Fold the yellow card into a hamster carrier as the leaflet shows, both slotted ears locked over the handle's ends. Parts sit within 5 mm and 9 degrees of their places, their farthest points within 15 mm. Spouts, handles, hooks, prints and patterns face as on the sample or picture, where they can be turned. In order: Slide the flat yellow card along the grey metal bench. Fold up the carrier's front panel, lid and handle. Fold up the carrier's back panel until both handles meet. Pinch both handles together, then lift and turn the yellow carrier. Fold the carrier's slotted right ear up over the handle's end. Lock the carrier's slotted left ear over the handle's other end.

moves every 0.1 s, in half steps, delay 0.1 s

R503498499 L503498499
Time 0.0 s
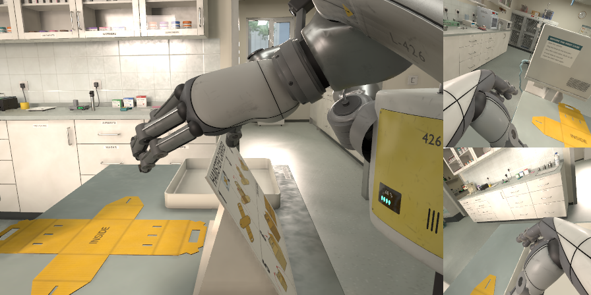C513 R489546504419558489490506599104t509490633i525612635m507613635r489613631e598482525 L490526353461564566587502549103t509510633i525388635m506387635r489387631e549524253

R503492499 L503494499
R503478499e497482501 L503480499e500484500
R503462499e495466501 L503464499e500466500
R503456499e494456503 L503456499e500458500
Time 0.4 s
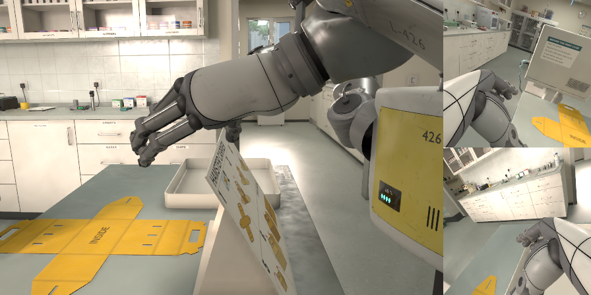C513 R489542504419558489490506599104t509490633i525612635m507613635r489613631e599478525 L490522354462564566587502549103t509510633i525388635m506387635r489387631e549520253

R503462499e492462505 L503462499e500462500
R503474499e494474503 L503474499e500476500
hold
hold
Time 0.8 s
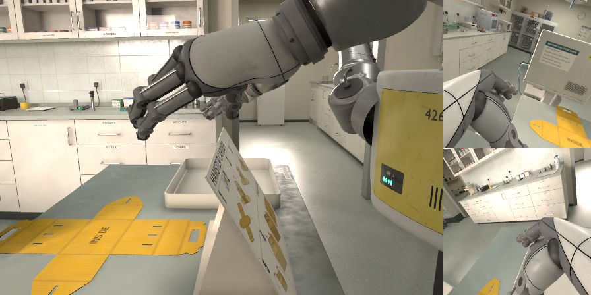C513 R489537505419558489490506599104t509490633i525612635m507613635r489613631e598473525 L490517354462564566587502549103t509510633i525388635m506387635r489387631e549515253

hold
hold
hold
B499499501
B496497503
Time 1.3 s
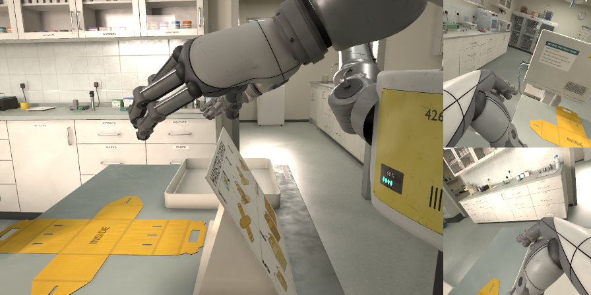C513 R489536504419558489490506599104t509490633i525612635m507613635r489613631e598473525 L490517354462564566587502549103t509510633i525388635m506387635r489387631e549515254

B492494506
B488491509
B485488511
B482486513
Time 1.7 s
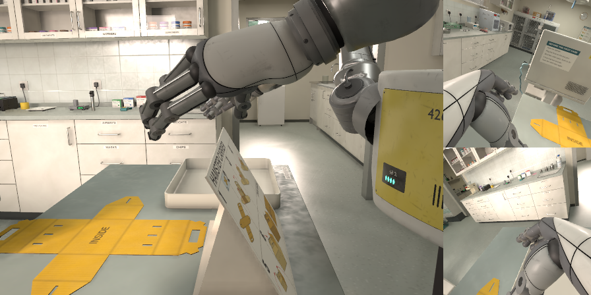C513 R490536506420558487488506599104t509490633i525612635m507613635r489613631e599473529 L495517355460564566586502551103t509510633i525388635m506387635r489387631e556515256

B479483516
B476480519
B473478521
B470476523
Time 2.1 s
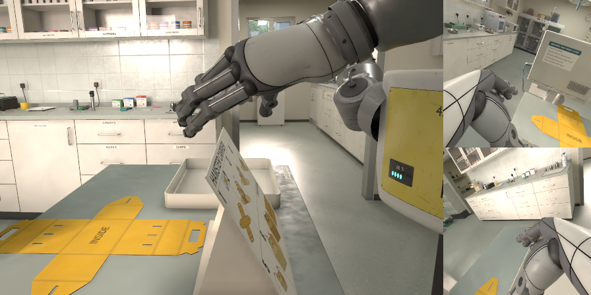C513 R492536509420558483483506598104t509490633i525612635m507613635r489613631e600473538 L505517359457564563583502555103t509510633i525388635m506387635r489387631e572515264

B467473525
B465471528
B462468530
B460466532
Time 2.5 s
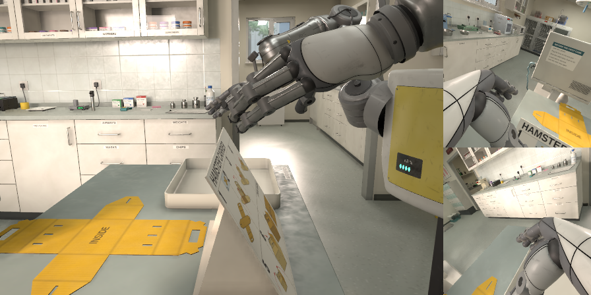C513 R496536514422558476475506597104t509490633i525612635m507613635r489613631e600473552 L520517365452564560578502562103t509510633i525388635m506387635r489387631e594515276

B457464533
B455463535
B452461537
B450458539
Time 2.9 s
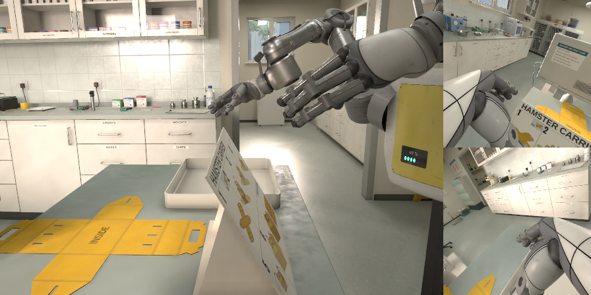C513 R499536521425558468465506594104t509490633i525612635m507613635r489613631e599473569 L539517375446564554572502570103t509510633i525388635m506387635r489387631e622515294

B449457540
B448456541
B446455542
B445453544
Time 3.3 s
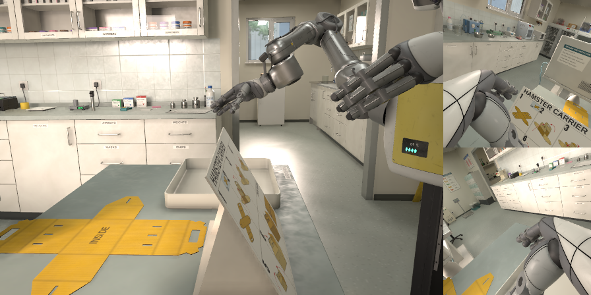C513 R502536529429558460454506589104t509490633i525612635m507613635r489613631e596473590 L559517390440564547563502578103t509510633i525388635m506387635r489387631e651515319

B444452545
B443451545
B441450546
B441450546
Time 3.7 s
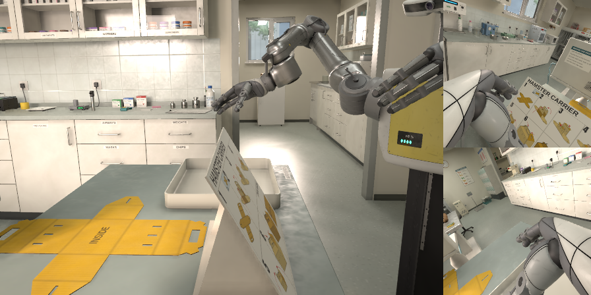C513 R504536539435558451443506582104t509490633i525612635m507613635r489613631e589473611 L580517408434564539552502586103t509510633i525388635m506387635r489387631e680515350

B441450547
B441450547
B440449547
B441449546
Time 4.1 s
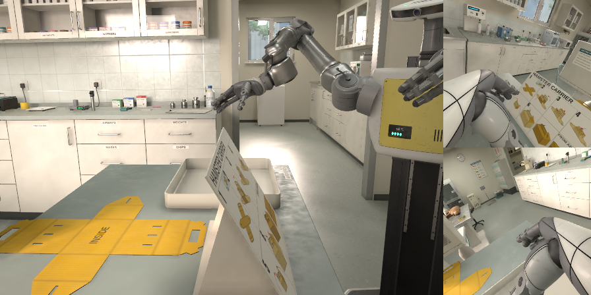C513 R505536549443558442432506573104t509490633i525612635m507613635r489613631e579473632 L598517430429564529539502592103t509510633i525388635m506387635r489387631e706515387

B441450546
B442450546
B442451546
B443452545
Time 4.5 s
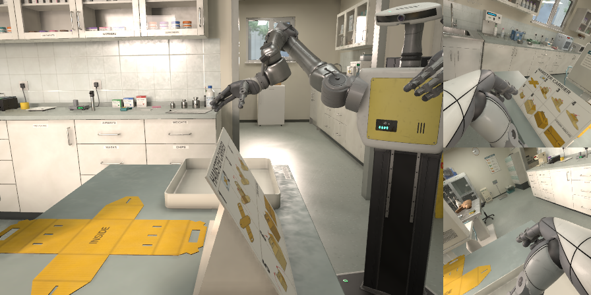C513 R504536560451558435423506563104t509490633i525612635m507613635r489613631e566473652 L612517454426564519527502596103t509510633i525388635m506387635r489387631e725515426

B444453544
R502498501 B445453543
B447455542
B448456541
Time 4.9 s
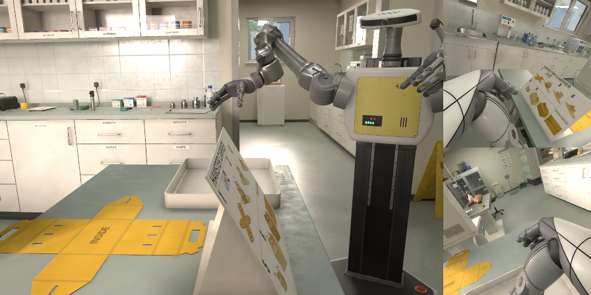C513 R503536569460558429415506553104t509490633i525612635m507613635r489613631e552473668 L623517478424564510514502599103t509510633i525388635m506387635r489387631e739515464

B450458539
B452459538
B454461536
B456463535
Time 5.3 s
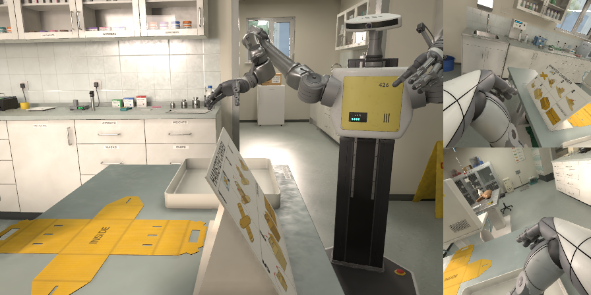C513 R500536577468558425410506543104t509490633i525612635m507613635r489613631e538473681 L630517500423564501503502600103t509510633i525388635m506387635r489387631e746515500

B458466532
B461468531
B463470529
B466472527
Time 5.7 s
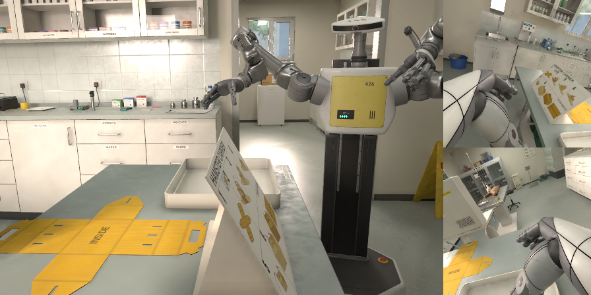C513 R497536583475558422406506534104t509490633i525612635m507613635r489613631e525473690 L634517519424564494494502600103t509510633i525388635m506387635r489387631e750515529

B468474524
B472477522
B475479519
B478482517
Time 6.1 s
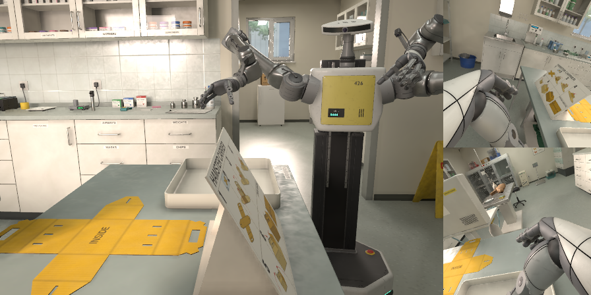C513 R495536588481558421404506528104t509490633i525612635m507613635r489613631e516473696 L635517533424564489487502599103t509510633i525388635m506387635r489387631e750515550

B480484515
B484487512
B487490510
B491493507
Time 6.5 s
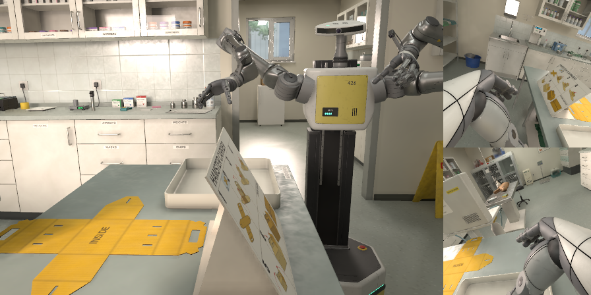C513 R493536590484558420403506524104t509490633i525612635m507613635r489613631e510473700 L636517540425564486483502599103t509510633i525388635m506387635r489387631e750515562

B494496505
hold
hold
hold
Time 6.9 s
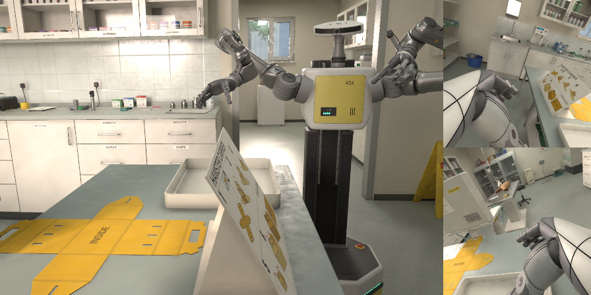C513 R493536590484558420403506523104t509490633i525612635m507613635r489613631e509473700 L636517542425564485482502598103t509510633i525388635m506387635r489387631e750515565

hold
hold
hold
B498498503
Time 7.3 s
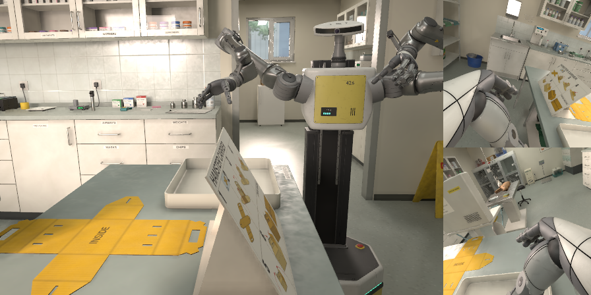C513 R493536590484558420403506523104t509490633i525612635m507613635r489613631e509473700 L636517542425564485482502598103t509510633i525388635m506387635r489387631e750515565

B495493508
B492487514
B488481519
B484475525
